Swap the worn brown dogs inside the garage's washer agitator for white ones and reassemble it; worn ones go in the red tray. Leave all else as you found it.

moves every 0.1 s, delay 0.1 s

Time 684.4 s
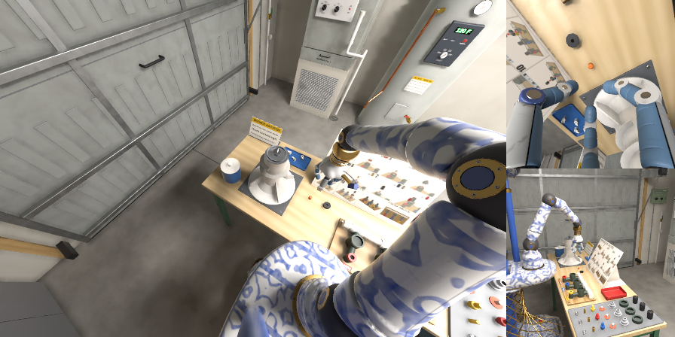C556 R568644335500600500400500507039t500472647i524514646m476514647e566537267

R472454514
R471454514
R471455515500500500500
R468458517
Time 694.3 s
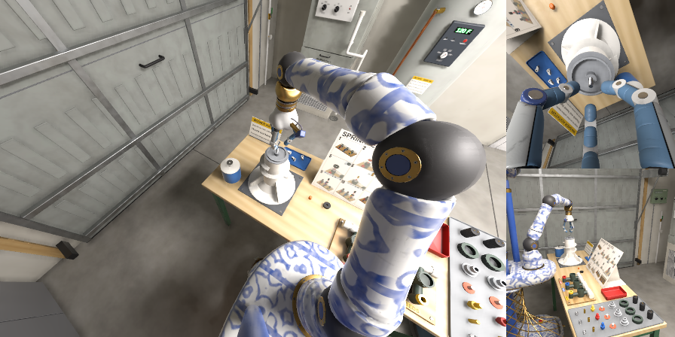C556 R524613355500600500400500506034t500475647i522512647m479512647e553542279

R500519500
R500525500
R500525500
R500522500
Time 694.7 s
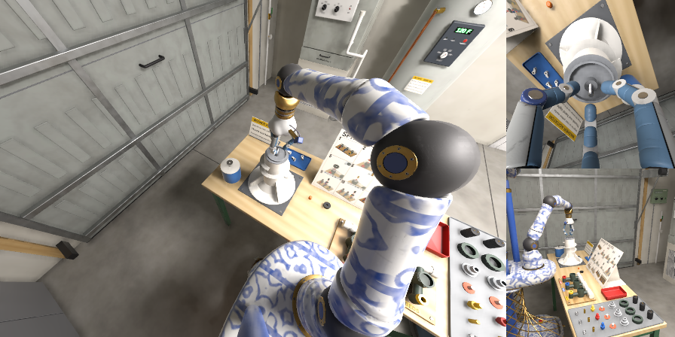C556 R524622355500600500400500506034t500475647i522512647m479512647e553543281

R500518500
R500511499
hold
hold
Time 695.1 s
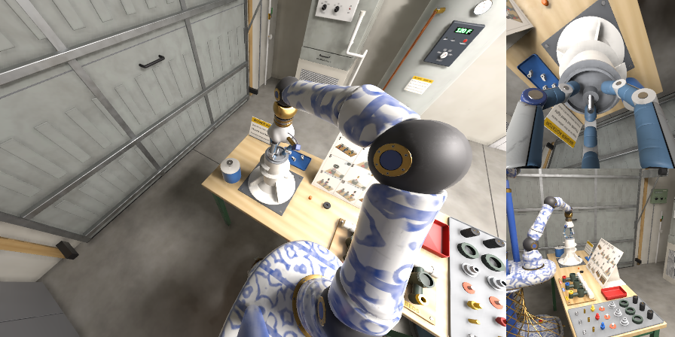C556 R524628355500600500400500506034t500475647i522512647m479512647e553544282

Rt500503500i497499500m503499500
Rt500509500i492496500m508496500
Rt500512500i489494500m511494500
Rt500507500i494496500m506497500
Rt500504498i494497497m506496497
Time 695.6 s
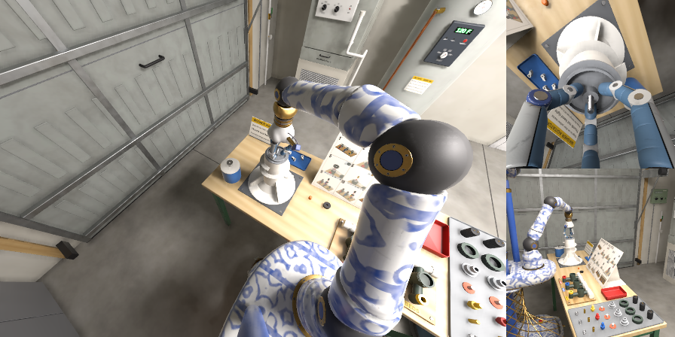C556 R524628355500600500400500506018t500483647i515509647m485509647e553544282

Rt500503497i495497496m506496496
hold
Rm505497497
Ri496498498
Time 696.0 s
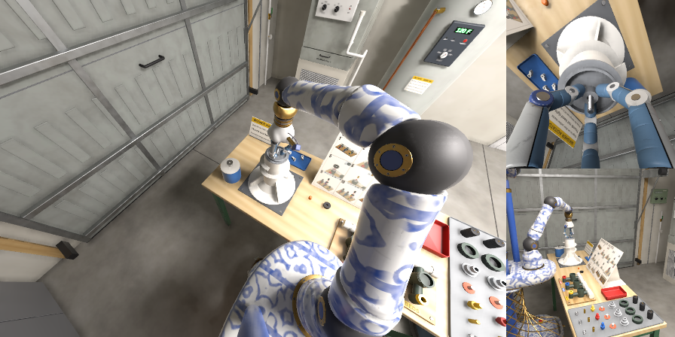C556 R524628355500600500400500506017t500483646i515508646m486508647e553544282

hold
hold
R500488500
R500477500
R500471500
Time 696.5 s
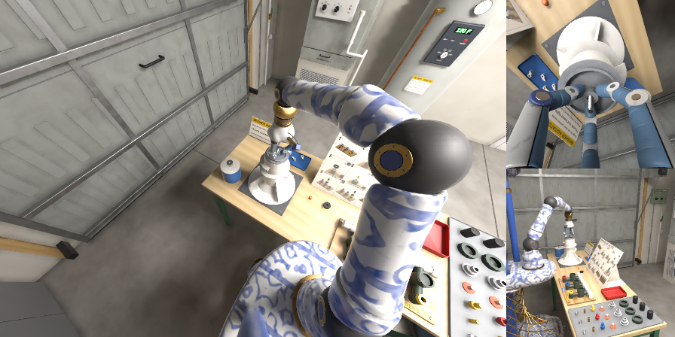C556 R524626355500600500400500506017t500483646i515508646m486508646e553544282

R501471499
R506473493
R514476485
R524480473
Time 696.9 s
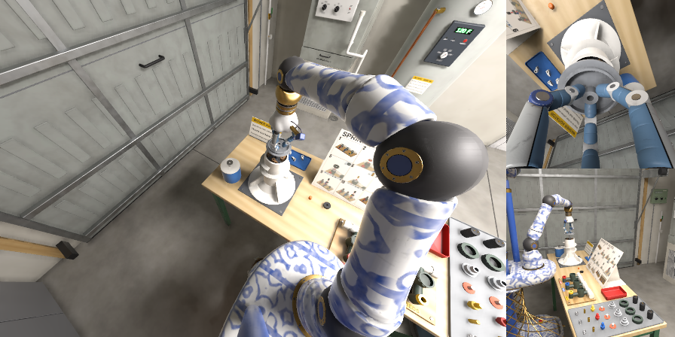C556 R526613353500600500400500506017t500483646i515508646m486508646e553540276

R531484464
R535495459
R534509459
R531525463
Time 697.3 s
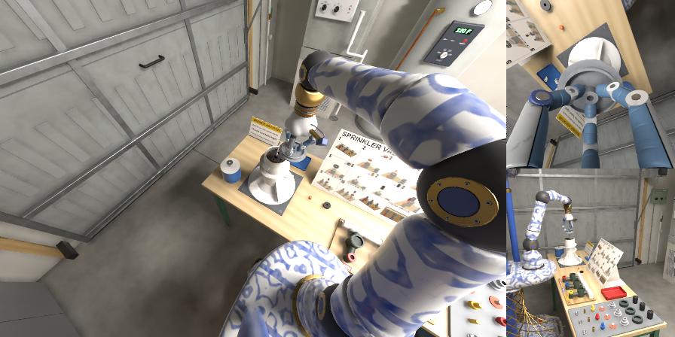C556 R538609339500600501400500506017t500483646i515508646m486508646e554533258

R527536467
R521544474
R517549478
R513552482
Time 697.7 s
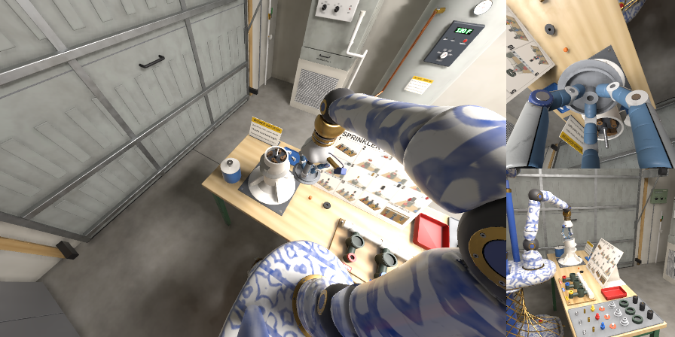C556 R549625326499600501400499507017t500483646i515508646m486508646e553531252

R511554484
R509554486
R508553487
R508554486
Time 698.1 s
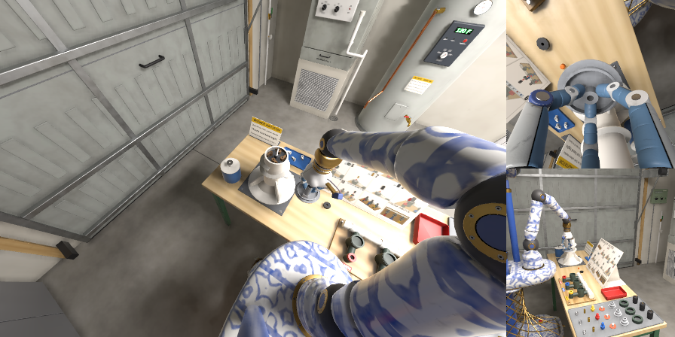C556 R553648320500600500400500507017t500483646i515508646m486508646e558533259

R508554486
R509554486
R508553487
R505546491
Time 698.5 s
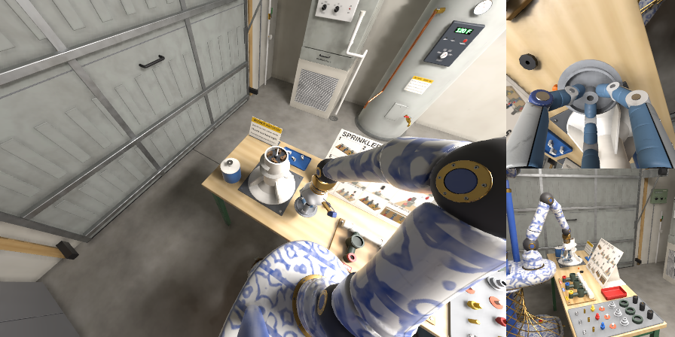C556 R557668315500600500400500507017t500483646i515508646m486508646e562538270

R502537496
R501526499500500500500
R501517500t500503499i497498499m503497498
R500508500t500501500i499499500m501499500
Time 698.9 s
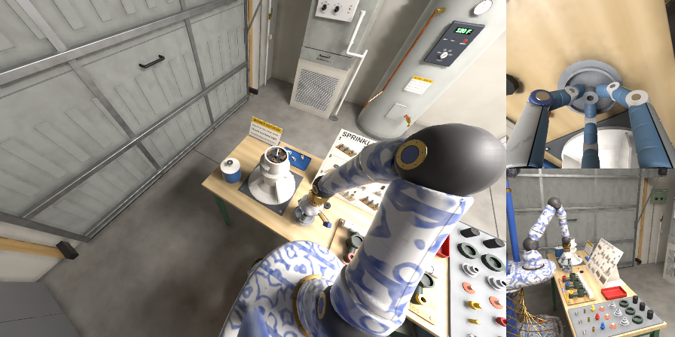C556 R558685313500600500400500507017t500483646i515508646m486508646e564547284

Rt500499500i501500500m499500500
Rt500499500i501501500m499501500
Rt500498500i502501500m498501500
Rt500497500i502502500m498501500
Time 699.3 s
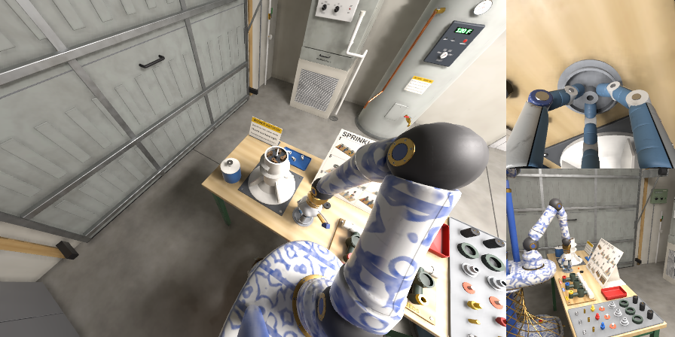C556 R558686313500600500400500507020t500482646i516509646m484509647e564548285

Rt500494500i505503500m495503500
Rm495503500
hold
Ri502501500
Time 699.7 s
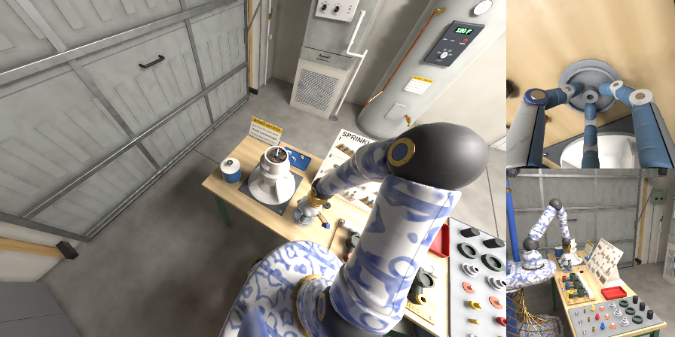C556 R558686313500600500400500507030t500476646i520511646m480511647e564547285

Ri501501500
hold
hold
R501489500
R500476500t500497500i503501500m497502500
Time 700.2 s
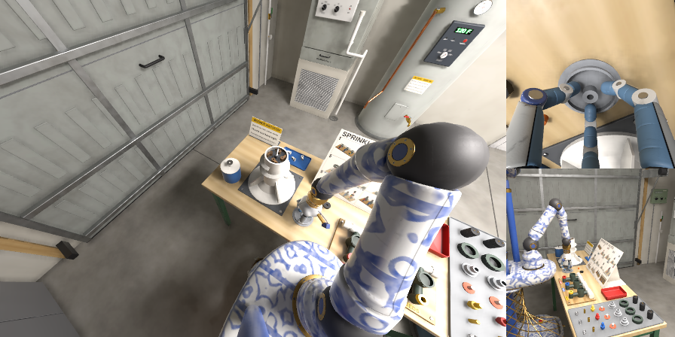C556 R558685312500600500400500507033t500476646i521512646m479512647e564546283

R499462501t500491500i508504500m492505500
R498453503t500486500i512507500m488507500
R497447508500500500500t500483500i515509500m485509500
R495447511t500482500i516510500m484509500
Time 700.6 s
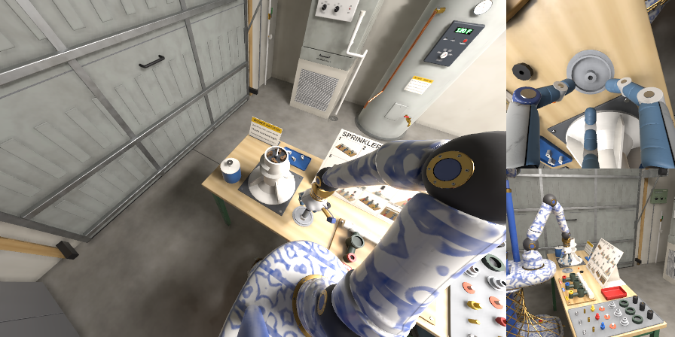C556 R557667314500600500400500507057t500462646i532518647m468518647e563537268

R495446513t500482500i517510500m483510500
R497446513t500482500i517510500m483510500
R497446513t500486500i513508500m487508500
R495446514t500491500
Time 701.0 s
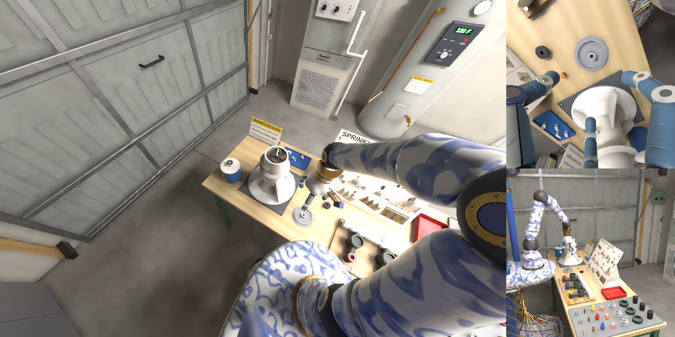C556 R556644319500600500400500507101t500441647i551529647m449529647e557532255

R493447515
R491448517
R487450520i501500500
R483453524
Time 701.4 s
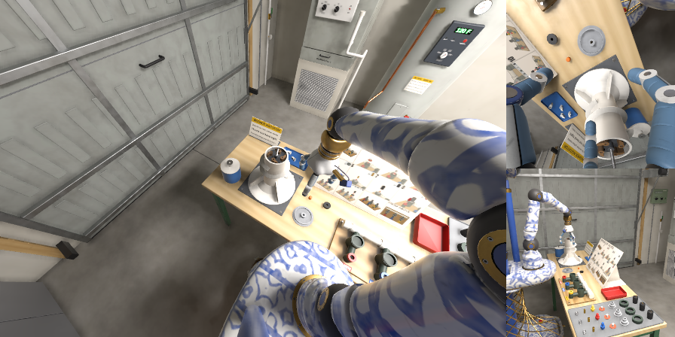C556 R552625325500600500400500506109t500437647i554532647m446531647e554531250

R478459529
R473466533
R468476537
R464486539
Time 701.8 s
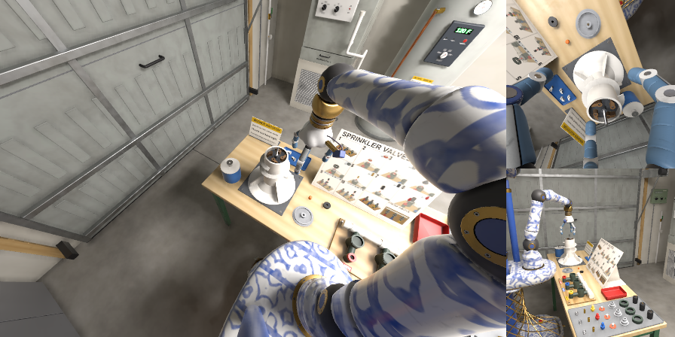C556 R542609336500600500400500506109t500437647i554531647m446531647e555532256

R463499539
R463509537
R470516529
R480518520
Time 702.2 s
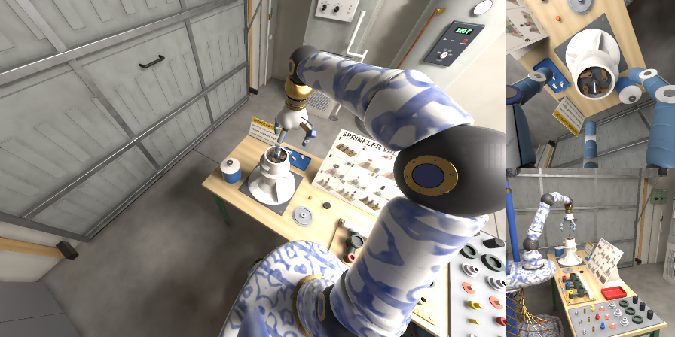C556 R528609351500600499400500506109t500437647i554531647m446531647e555539274

R490512510
hold
hold
hold
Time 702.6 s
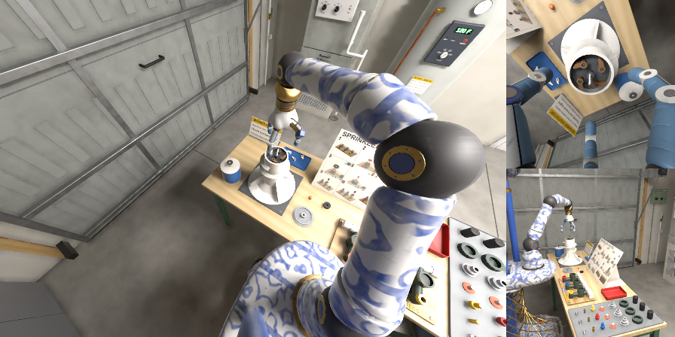C556 R524613355500600500400500506109t500437647i554531647m446531647e554543280

R500510500
R500519500
R500525500
R500526500
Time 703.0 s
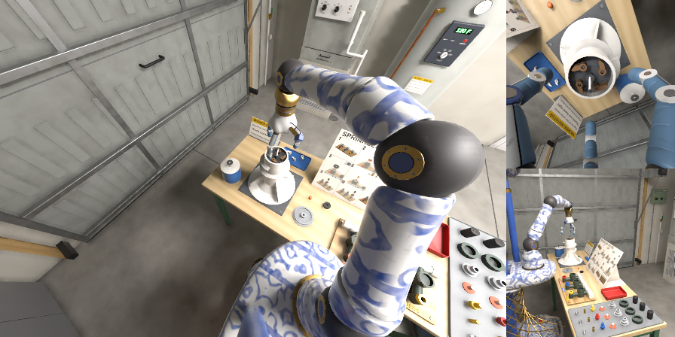C556 R524619355500600500400500506109t500437647i554531647m446531647e554543281

R500527500
R500526500
R500523499
R500519499
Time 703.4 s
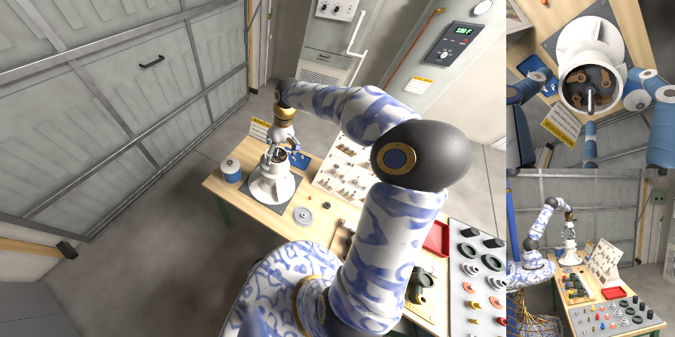C556 R524631355500600500400500506109t500437647i554531647m446531647e555545284

R500511500
hold
hold
Rt500503500i498499500m501499500
Rt500509500i493496500m506496500
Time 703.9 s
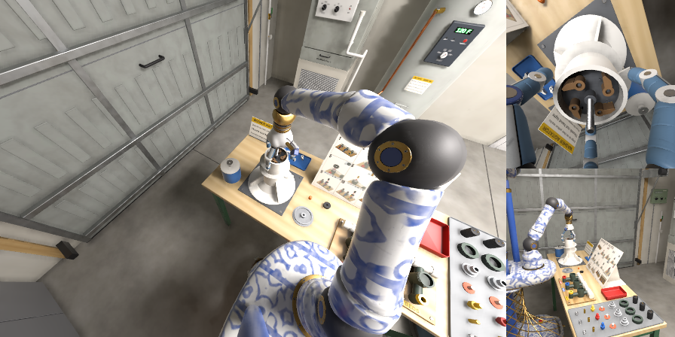C556 R524634355500600500400500506109t500437647i554531647m446531647e555546285

Rt500512500i490494500m509494500
Rt500510500i490494500m509494500
Rt500506500i492495500m509495500
Rt500494500i498499500m501500500
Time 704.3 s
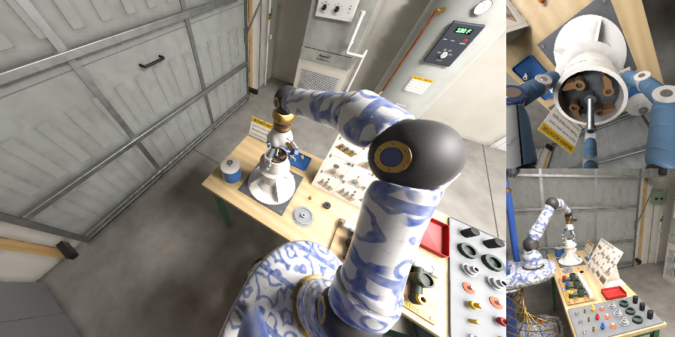C556 R524634355500600500400500506091t500447647i547527647m453527647e555546284

Rt500498500i494496499m506497499
Rt500501500i493496499
Rt500505500i490495499m509495499
Rt500505500
Rm509496500
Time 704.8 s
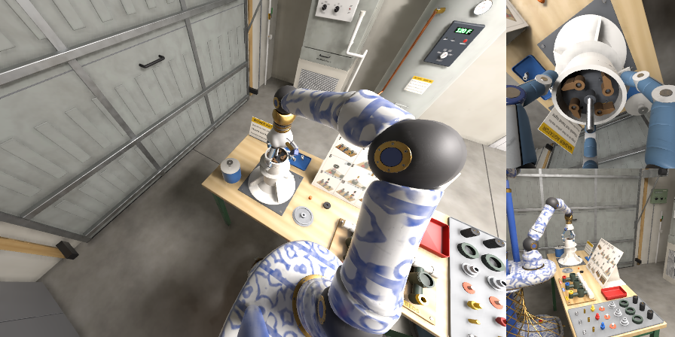C556 R524634355500600500400500506091t500445647i546526646m454526647e555546284

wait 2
R500488500
R500476500
R501468499
R501466499
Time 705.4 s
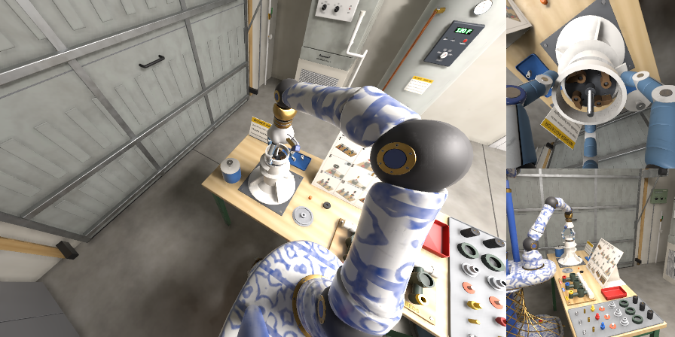C556 R524626355500600500400500506091t500445647i546526646m454526647e555544282

R501469499
R503472496
R512475487
R523477477
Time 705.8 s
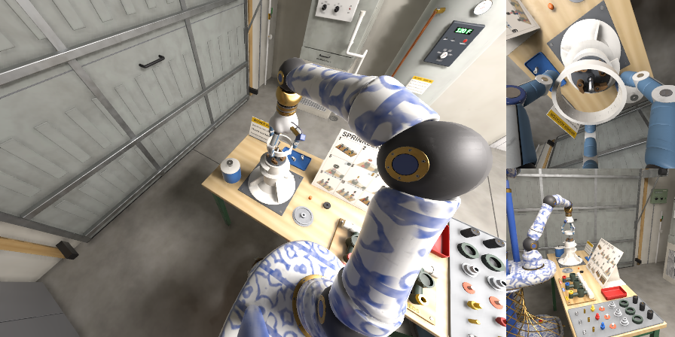C556 R526614353500600500400500506091t500445647i546526646m454526647e555541277

R532483467
R537492461
R537507459
R534521460
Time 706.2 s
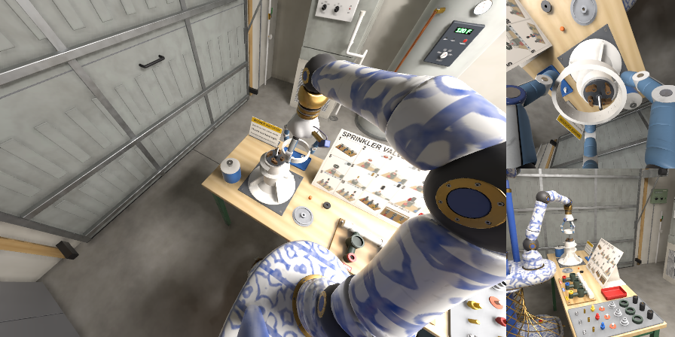C556 R538610340499600501400499506091t500445647i546526646m454526647e556535264

R529534465499500499500
R524541470
R519548475
R514551479
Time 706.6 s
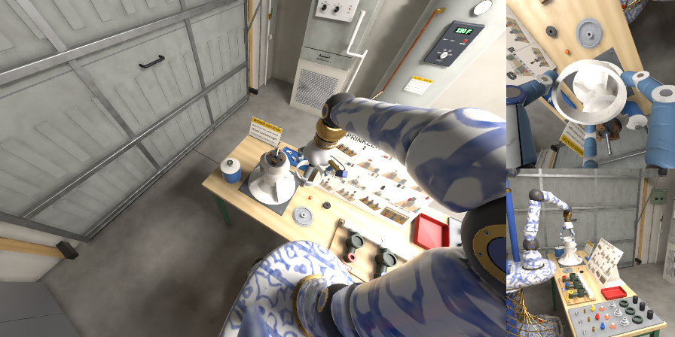C556 R551627325500600500400500506090t500445647i546526646m454526647e554531251

R511553482
R509554484
R508555485
R507555485
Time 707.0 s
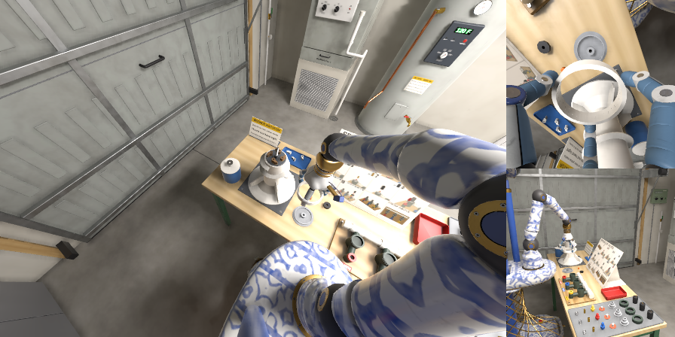C556 R555647319500600500400500507090t500445647i546526646m454526647e557532256

R507555485
R507554486
R505546490
R503536495
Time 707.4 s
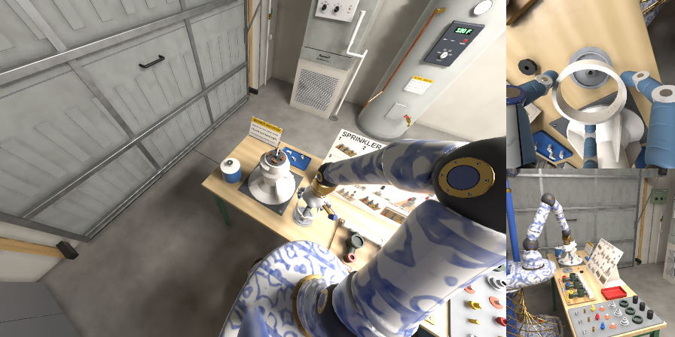C556 R558672313500600500400500506090t500445647i546526646m454526647e565540272

R501520498500500500500
hold
R500500500
hold
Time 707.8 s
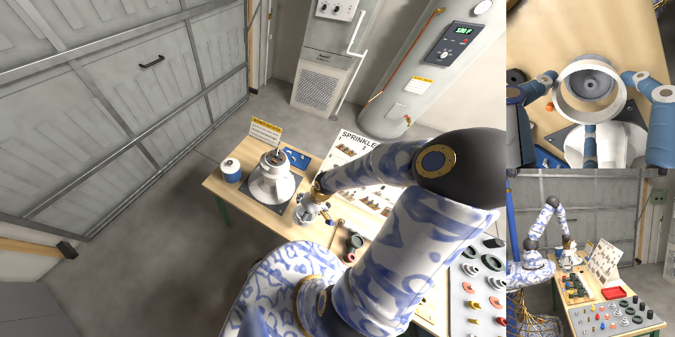C556 R558677313500600500400500506090t500445647i546526646m454526647e566543277

R500501500
R499507500
R498514500
R499515500
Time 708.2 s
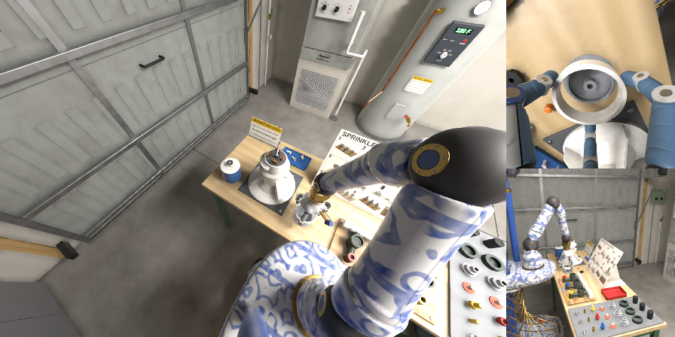C556 R558679313500600500400500507090t500445647i546526646m454526647e565543278

R500512499
R500507499
hold
hold
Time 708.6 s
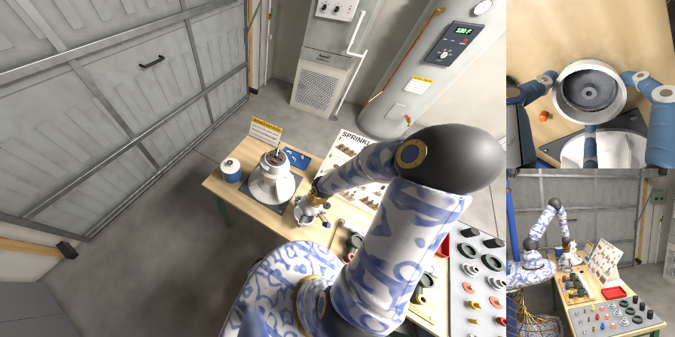C556 R558684312500600500400500506090t500445647i546526646m454526647e565546283

hold
R500500500m509497500
R500502500
R500503501
R500504501
R500504500
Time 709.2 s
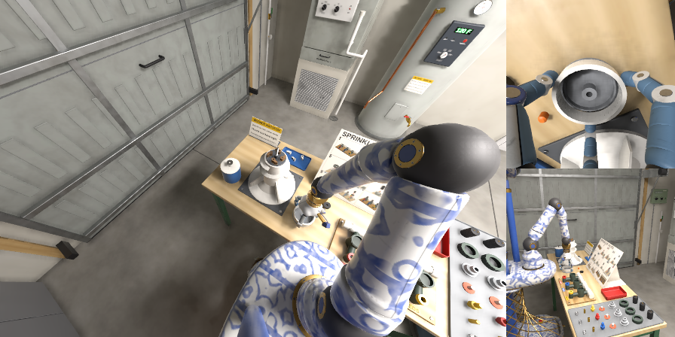C556 R558685313500600500400500506090t500445647i546526646m455526647e565547284

R500504499
R500503499
hold
hold
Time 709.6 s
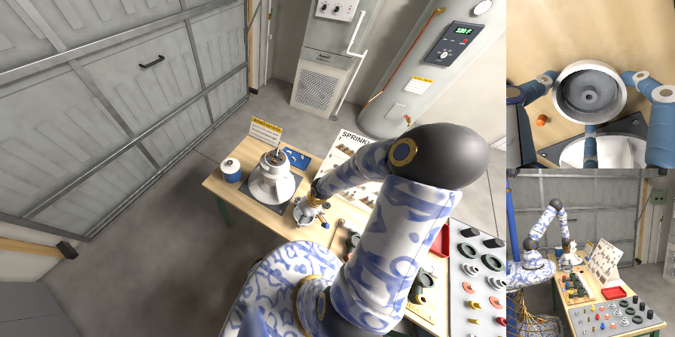C556 R558686313500600500400500506090t500445647i546526646m455526647e564548285

hold
Rt500502500i495498500m505498500
Rt500499500i499500500m500500501
Ri501501500m499501500
Rt500498500i501501500m499501500
Rt500498500i502501500m498501500
Rt500497500i503501500m498501500
Rt500493500i508505500m493504500
Rt500495500
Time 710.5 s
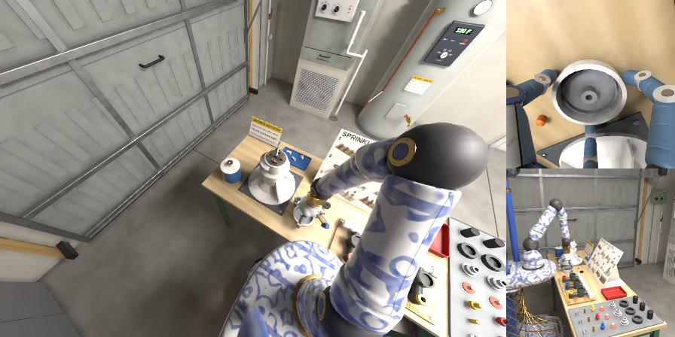C556 R558686313500600500400500506099t500440647i550528646m451528647e564548285

Ri505504500
hold
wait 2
R500494500
R500483500
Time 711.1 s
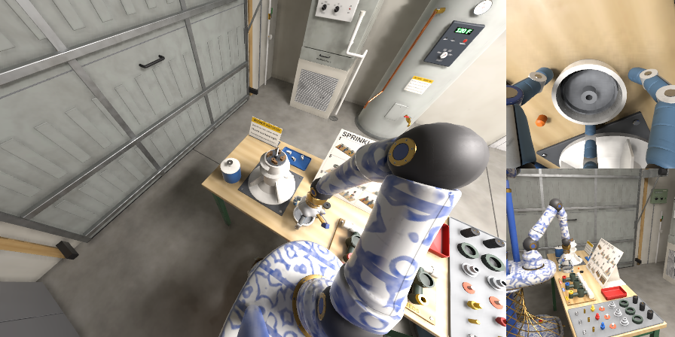C556 R558686313500600500400500506109t500437647i555531647m446531647e564548285

R500470501501501500500
R499459503500504500500
R498452508500506500500t500507500i495497500m504498499
R496448513500506500500t500513500i490494500m508495499
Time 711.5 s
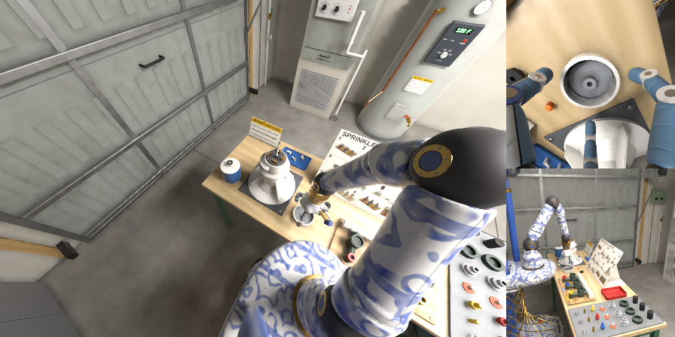C556 R557675313500600500400500509109t500437647i555532647m446531647e565541275

R495447516500507501500i489494500m509495500
R496447518499507501500t500508500i489494500m511494500
R496447519499507500500i489494500m511494500
R495447519499507500500t500503500i490494500m510494500
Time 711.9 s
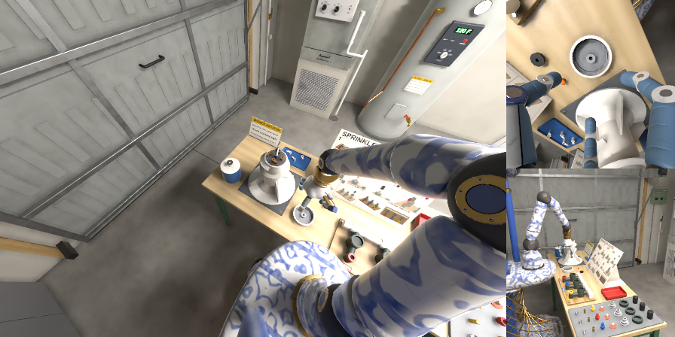C556 R556654319500600501402500518086t500449647i544526647m455526647e560534261

R492448520500507500500t500504500i490494500m510494500
R491448521500508501500t500509500i490494500m510494500
R488450523500508501500t500512500i490494500m511494500
R485452525500507500500t500512500i490494500m511494500
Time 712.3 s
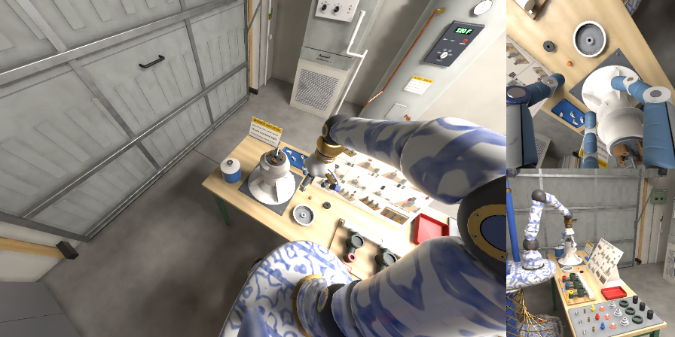C556 R553632327500600500404500528065t500454647i533519647m467519647e556532255

R480457528500507500500t500513500i490494500m511494500
R475462531500507500500t500513500i490494500m511494500
R469473534500508501500t500513500i491495500m506496500
R464488536500508501500t500512500i495497500m505497500
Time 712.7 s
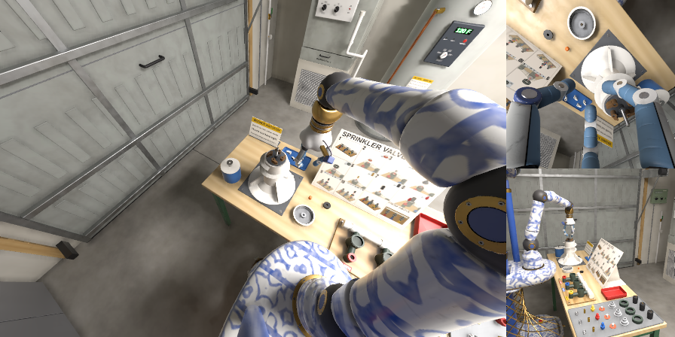C556 R543612339500600500408500539033t500472647i520511647m480511647e556534263

R466503533500507500500t500506500i496498500m503498500
R473514524500505500500t500501499i498499499m502499499
R483515514500503500500t500504498i494496497m507496497
Rt500502500i499500500m501500500
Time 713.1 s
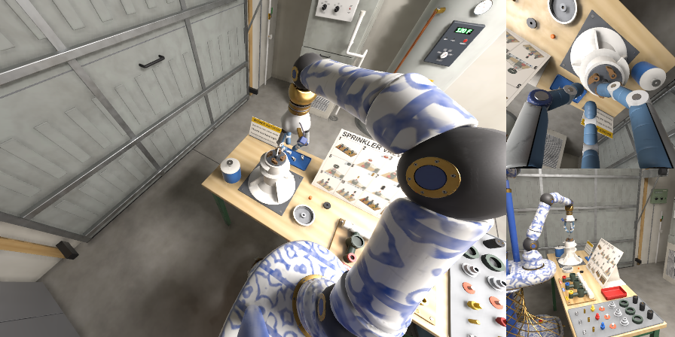C556 R530614351500600499412501547021t500480647i515509646m484509646e555540275

R498502501i501500501
Rm498501501
hold
R500505500
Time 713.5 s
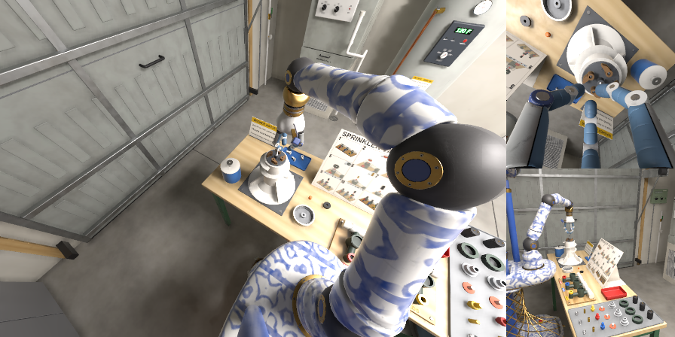C556 R529615352500600500412501547018t500482647i515508647m485509646e555540276

R500512500
R500518499
R500521499
R500523499
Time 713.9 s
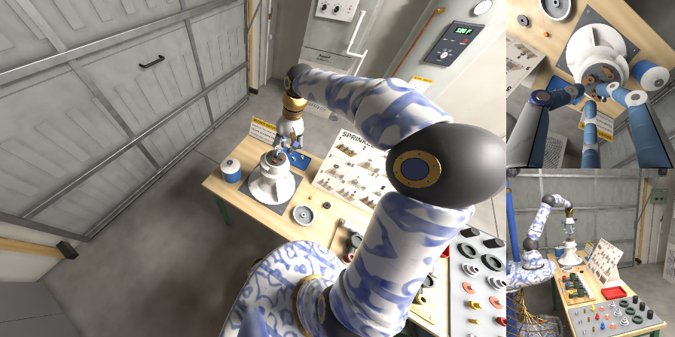C556 R529619351500600500412501547019t500482647i515508647m485508646e555541277

R500523500
R500520500501501501500
R500517500
R500511500500500500500
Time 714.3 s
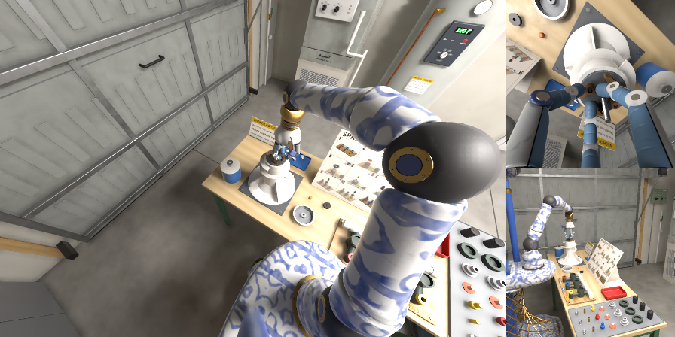C556 R529630351500600500412500548019t500482647i515508647m485508646e556542279

hold
hold
Rt500503500i497499500m502499500
Rt500506500i495498500m504498500
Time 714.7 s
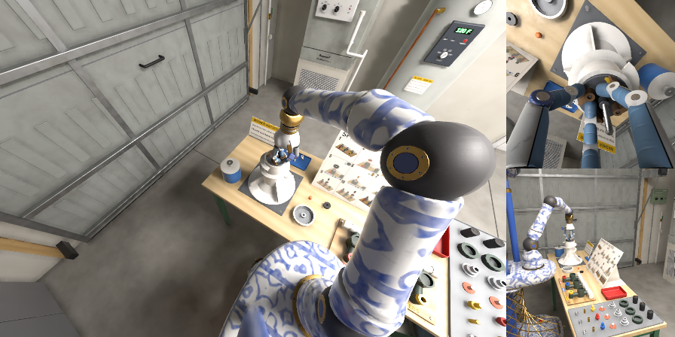C556 R529632351500600500412500547019t500482647i515508647m485508646e556543280

hold
Rt500506500i495497500m504498500
Rt500501500i495497500m499500500
Rt500504498i495497497m504497498
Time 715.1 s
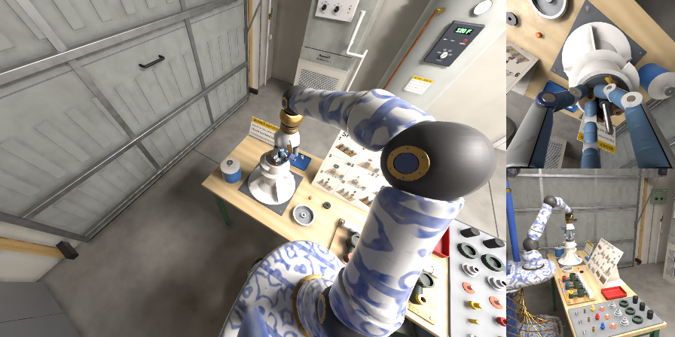C556 R529632351500600500412500548011t500487648i511507648m487507647e556543280

Rt500505497i494496496m506496497
Rt500505497i496498496m506497497
Rt500504498
Ri496498498
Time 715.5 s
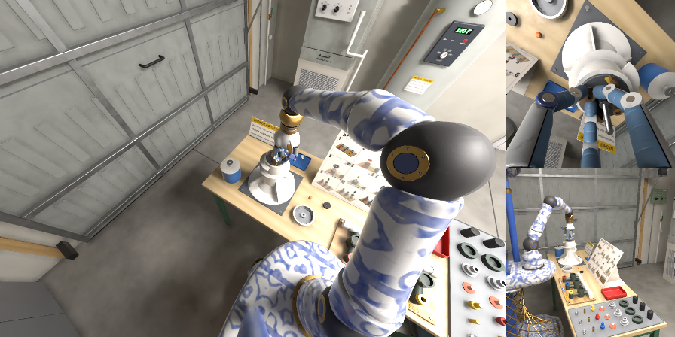C556 R529632351500600500412500548010t500487647i510506646m488507647e556543280

hold
R500498500
R500489500
R500478500
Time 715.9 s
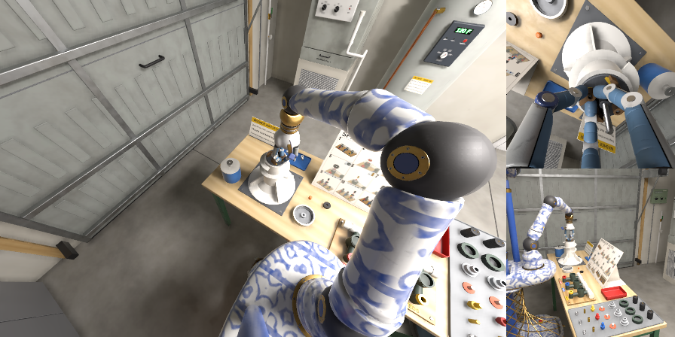C556 R529630351500600500412500547010t500487647i511506647m488507647e556542279

R500470500
R501468500
R502470499
R505476497500501500500t500504498i495497497
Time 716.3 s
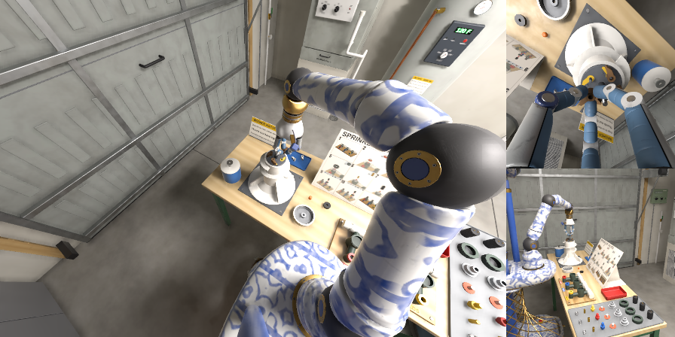C556 R530617351500600500412500547010t500487647i511506647m488507647e555540276

R516487493500503500500
R529494487500504500500m505496497
R542500481500505500500i496498498m504497498
R549502478500506500500
